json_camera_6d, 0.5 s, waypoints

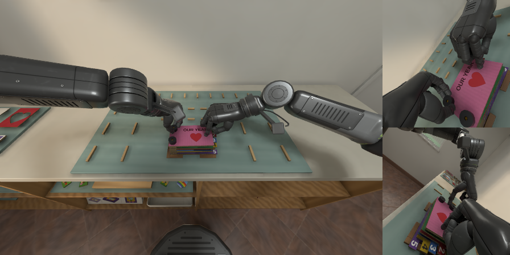R 57 21 441, -37 61 70, -93 -24 -28, 0, tips 21 44 80, 17 50 125, 6 43 74, -10 40 66, -22 39 60. L -61 -2 454, -1 66 75, -48 65 -59, 18, tips 18 -31 124, 23 -63 125, 6 -65 125, -10 -40 63, -21 -39 56. Base. Head 0 36. Camera 420, 0 -66 -75
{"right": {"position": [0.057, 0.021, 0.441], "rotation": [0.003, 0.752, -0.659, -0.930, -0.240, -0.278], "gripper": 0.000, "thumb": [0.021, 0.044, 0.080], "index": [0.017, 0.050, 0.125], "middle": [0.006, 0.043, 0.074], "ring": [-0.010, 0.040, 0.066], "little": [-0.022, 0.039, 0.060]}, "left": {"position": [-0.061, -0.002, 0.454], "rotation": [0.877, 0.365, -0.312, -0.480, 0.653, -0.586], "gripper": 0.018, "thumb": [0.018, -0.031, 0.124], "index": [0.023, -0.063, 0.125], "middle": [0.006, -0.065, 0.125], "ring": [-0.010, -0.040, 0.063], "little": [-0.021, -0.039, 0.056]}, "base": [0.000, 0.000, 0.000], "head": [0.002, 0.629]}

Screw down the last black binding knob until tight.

{"right": {"position": [0.057, 0.034, 0.454], "rotation": [0.006, 0.747, -0.665, -0.939, -0.225, -0.261], "gripper": 0.000, "thumb": [0.021, 0.044, 0.080], "index": [0.016, 0.054, 0.125], "middle": [0.006, 0.043, 0.075], "ring": [-0.010, 0.041, 0.066], "little": [-0.022, 0.039, 0.060]}, "left": {"position": [-0.061, -0.003, 0.456], "rotation": [0.261, 0.722, -0.641, -0.965, 0.195, -0.174], "gripper": 0.004, "thumb": [0.014, -0.043, 0.121], "index": [0.022, -0.060, 0.124], "middle": [0.006, -0.060, 0.123], "ring": [-0.010, -0.041, 0.057], "little": [-0.021, -0.040, 0.053]}, "base": [0.000, 0.000, 0.000], "head": [0.002, 0.623]}
